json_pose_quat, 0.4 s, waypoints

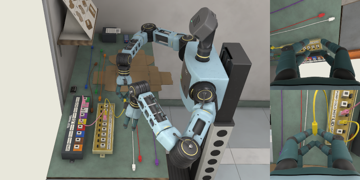R 418 -78 107, -2 36 -93, 100 9 2, 6, tips 19 -11 130, 19 11 131, -19 5 128, -19 -6 128. L 388 221 212, 13 -8 -99, 26 96 -4, 28, tips 18 22 131, 19 -22 131, -19 -22 131, -19 22 131. Base. Camera 427 1132 1173, -4 -77 -64, -100 3 4
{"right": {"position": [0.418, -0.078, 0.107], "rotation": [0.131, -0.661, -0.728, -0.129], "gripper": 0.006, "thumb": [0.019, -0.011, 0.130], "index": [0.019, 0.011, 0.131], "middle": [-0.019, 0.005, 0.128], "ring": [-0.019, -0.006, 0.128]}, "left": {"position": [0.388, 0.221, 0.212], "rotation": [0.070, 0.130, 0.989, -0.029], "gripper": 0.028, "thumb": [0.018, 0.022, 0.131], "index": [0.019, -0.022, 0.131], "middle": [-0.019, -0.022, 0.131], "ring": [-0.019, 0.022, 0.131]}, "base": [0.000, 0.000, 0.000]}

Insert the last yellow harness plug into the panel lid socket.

{"right": {"position": [0.425, 0.047, 0.150], "rotation": [0.348, -0.604, -0.626, -0.350], "gripper": 0.000, "thumb": [0.019, 0.001, 0.125], "index": [0.019, -0.009, 0.122], "middle": [-0.019, -0.007, 0.122], "ring": [-0.019, 0.006, 0.122]}, "left": {"position": [0.424, 0.188, 0.298], "rotation": [0.103, 0.522, 0.838, -0.120], "gripper": 0.027, "index": [0.019, -0.021, 0.131]}}
